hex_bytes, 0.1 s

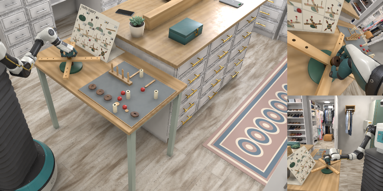R -487 1205 1650, -1 100 0, 100 1 2, 19, tips 17 23 106, 17 70 107, 6 45 62, -10 43 56, -22 41 51. Base. Camera 2088, 1 69 73, 100 -2 0

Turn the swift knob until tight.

8047FC8027FD803A65F4C800800800800800800800800800800800800800800800800800800
